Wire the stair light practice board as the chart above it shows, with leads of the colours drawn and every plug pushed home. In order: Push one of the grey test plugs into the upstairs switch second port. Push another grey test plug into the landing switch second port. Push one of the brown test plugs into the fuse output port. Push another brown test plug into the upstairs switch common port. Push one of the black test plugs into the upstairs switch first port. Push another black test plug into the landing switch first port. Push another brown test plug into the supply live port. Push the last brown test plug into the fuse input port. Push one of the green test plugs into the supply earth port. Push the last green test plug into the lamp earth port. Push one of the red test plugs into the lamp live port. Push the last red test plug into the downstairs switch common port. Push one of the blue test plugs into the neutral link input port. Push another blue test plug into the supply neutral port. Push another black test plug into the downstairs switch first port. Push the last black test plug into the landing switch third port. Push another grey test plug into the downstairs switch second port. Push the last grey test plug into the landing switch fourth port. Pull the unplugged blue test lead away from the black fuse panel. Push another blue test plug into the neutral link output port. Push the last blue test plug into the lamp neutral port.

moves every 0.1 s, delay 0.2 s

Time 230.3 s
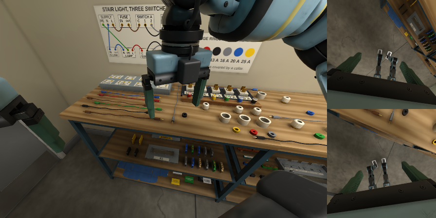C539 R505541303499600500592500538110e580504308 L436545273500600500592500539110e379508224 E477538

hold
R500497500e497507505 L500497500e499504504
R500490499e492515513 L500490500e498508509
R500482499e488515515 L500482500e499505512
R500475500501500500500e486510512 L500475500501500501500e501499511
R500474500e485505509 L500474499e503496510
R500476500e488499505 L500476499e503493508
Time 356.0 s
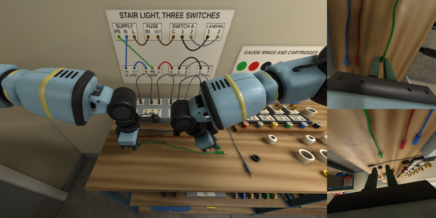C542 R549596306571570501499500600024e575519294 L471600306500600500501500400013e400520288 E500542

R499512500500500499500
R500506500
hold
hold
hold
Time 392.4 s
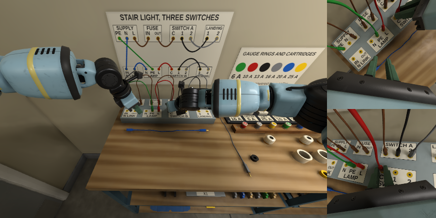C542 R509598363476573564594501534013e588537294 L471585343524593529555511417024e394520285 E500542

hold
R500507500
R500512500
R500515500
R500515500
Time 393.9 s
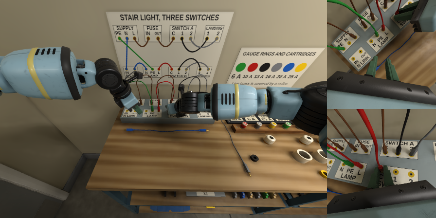C542 R510601363476572565594501534013e588538294 L471585343524593528555511417024e394520285 E500542

hold
R501499500500500500510
R501499500500500500507
hold
hold
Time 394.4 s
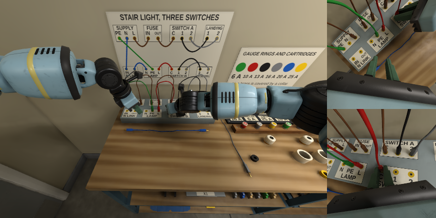C542 R510601363476573564594501534022e588538294 L471585343524593528555511417024e394520285 E500542

R500500499 L500501500500500501500
R500498497 L500501500499501502500
R502494495 L500501499498502504500
R504488491 L499503498497503507500
R506482486500500500504 L498504498496504509500
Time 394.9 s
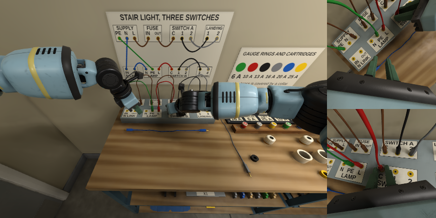C542 R510600362476573564594501534020e589537294 L470585343522594527554512417024e396520285 E500542

R508477482500499500500e515482492 L498504497495505512500
R510475480499498499500 L498505497495506514500
R512477481498495497500 L498505497494506515500
R514482484497491496500 L497505497494506516500e527493508
R517491488496488494500 L497505497494506516500
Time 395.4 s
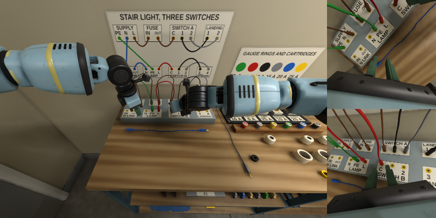C542 R514587353475574562593500537024e597529289 L469587342502599517542515410024e406518289 E500542

R518498491495486493500 L498504497494506516500
R518502493494484492500 L498504497494506515500
R519503493494484492500 L497504497494506515500
R519503493494484492500 L497504498494506516500
R519503493494484492500 L497503498494507516500
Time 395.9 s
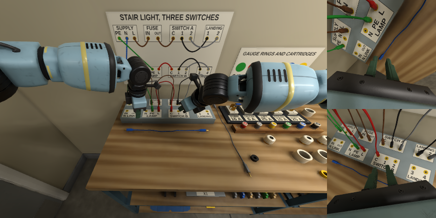C542 R523586348471582550581494558024e606525283 L468589340477597508529515405024e420516293 E500542

R520503494495483492500 L497503498494507515500
R520503493495483491500 L497503498494506515500e528503503
R520503493494483491500 L498503497494506516500
R520503493494484492500 L498502497494506516500
R520503493495484492500e503498497 L498504498494506515500
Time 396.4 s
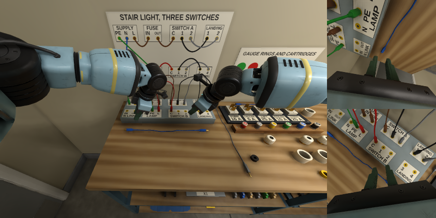C542 R533587344472590532559490580024e610525280 L466591339451587502513510401024e435519295 E500542

R520502494495483492500 L498505499495506514500
R520502494495483492500 L498510499495505512500
R521503493494484492500 L498516499496504510500
R521503493494484491500 L499519500498503507500
R520502494495484491500 L499520500499502504500
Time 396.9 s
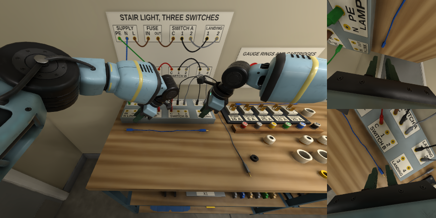C542 R544589340478596515530493595024e611525279 L465595338431572500502502400024e447526296 E500542

R518502494496485493500 L500518499e508510501
R516501495496488494500 L500513500
R512501497497492495500 L501506500
R507500498498495497500 L500502500
R503500499499497498500
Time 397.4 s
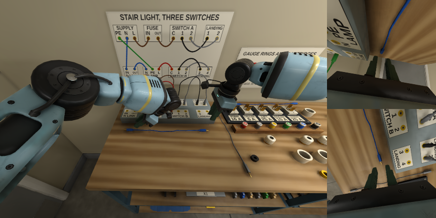C542 R554589337489599502504499600024e611526280 L465603338427568501499500400024e450531297 E500542

hold
R500500500500500500500
hold
hold
L495504500500500500496
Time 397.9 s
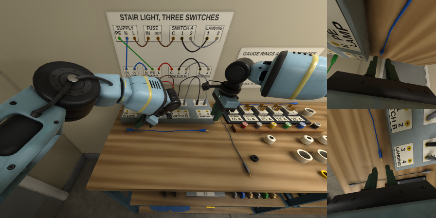C542 R556589337491600500500500600024e611526280 L465604338427568501499500400024e450531297 E500542

L490508500
L485514499
L482517499
L482516500
L485514500
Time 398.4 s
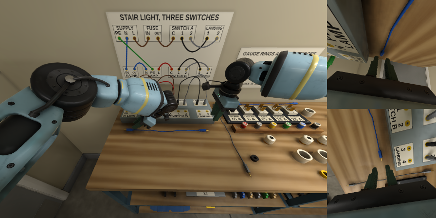C542 R556589337491600500500500600024e611526280 L461608338427568501499500400020e445532298 E500542

L489510500
L494506500
L497503500
L499501500
hold
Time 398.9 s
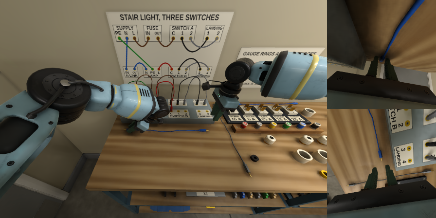C542 R556589337491600500500500600024e611526280 L454613338427568501499500400020e442535298 E500542

L500500500500500500481
hold
hold
hold
hold
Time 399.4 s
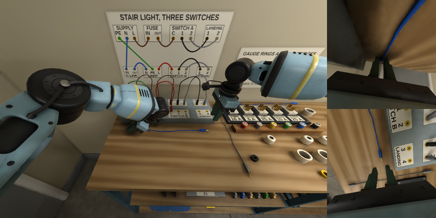C542 R556589337491600500500500600024e611526280 L454613338427568501499500400013e442535298 E500542

L500497500
L500495500
R499501500500500498500 L501492500500500497500
R497502500500500496500 L502490500500500495500
R495502500500500492500e486492508 L502490500500500491500e486484498
R494503500500500489500e481489510 L503492500500500488500
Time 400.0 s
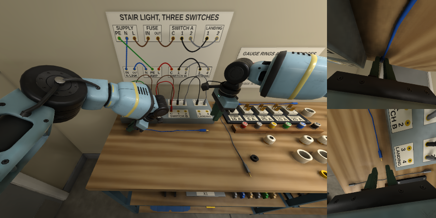C542 R555590337494600500500500600024e610525280 L455610338430571501499500400013e439532298 E500542

R491503500500500486500 L504493500500500484500
R490504500500500484500 L504495500499500482500
R489504501500500482500 L505495500499500482500
R489503501500500482500 L506495500500500482500
R489503500500500482500 L506495500500500482500
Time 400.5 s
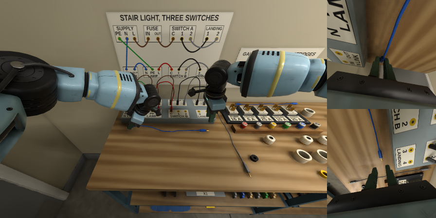C542 R550592337520598500500500600024e596521288 L457607338452588500499500400013e426526297 E500542

R489503500500500483500 L506494500500500481500
R489503500500500483500 L506494500500500481500e470497492
R489503500500500482500e458500509 L505494500500500482500
R489502500500499482500 L505494500500500485500
R488502500500499483500 L504495500500500487500
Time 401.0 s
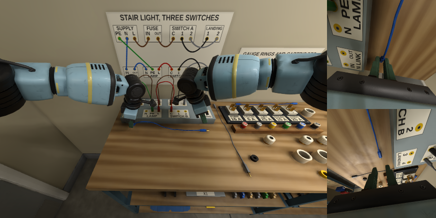C542 R544593337551586499501500600024e575520294 L460604338484599500499500400013e410524293 E500542

R490507500501500485500 L504496500500500490500
R492512500501500487500 L502498500499500494500
R494515500500500491500 L501499500500500497500
R496516500500500494500 L501500500500500499500
R498514500500500497500
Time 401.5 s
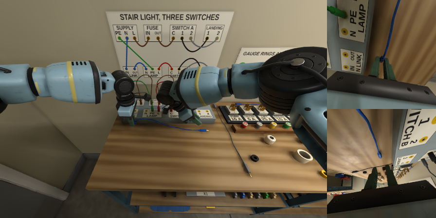C542 R539598337571570500500500600024e557526297 L461602337500600500499500400013e403526291 E500542

R500512500
R500507500
hold
hold
hold
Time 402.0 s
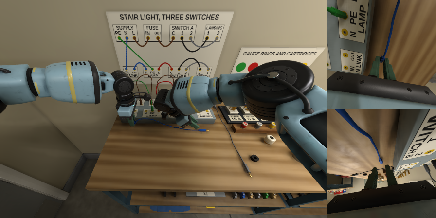C542 R539603337573568500500500600024e555530297 L462602337500600500499500400013e403526291 E500542

hold
R504504500500500500496
R508509499
R514514499500501500500e507504501
R518517500e510505501
R518517500e510505501
R515516499
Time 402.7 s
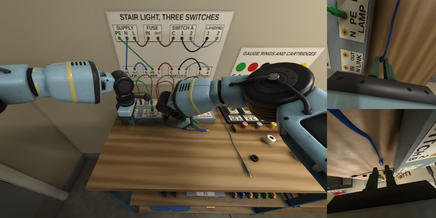C542 R543607337573568499501499600020e558532298 L462602338500600500499500400013e403526291 E500542

R510509500
R506506499
R503502500
R502502500500500500481
hold
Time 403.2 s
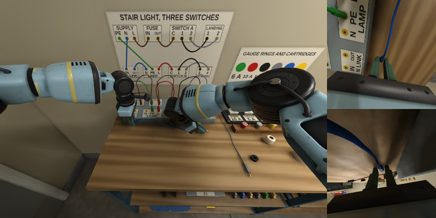C542 R549613337573568499501500600019e561534298 L462602338500600500499500400013e403526291 E500542

hold
hold
R501501501
R501498501
R500494500
R497488500
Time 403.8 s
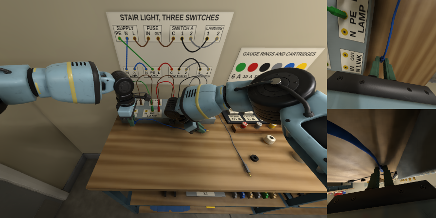C542 R549613337573568499501500600013e561534298 L462602338500600500499500400013e403526291 E500542

R496484500
R497485500
R498490500
R499495500
hold
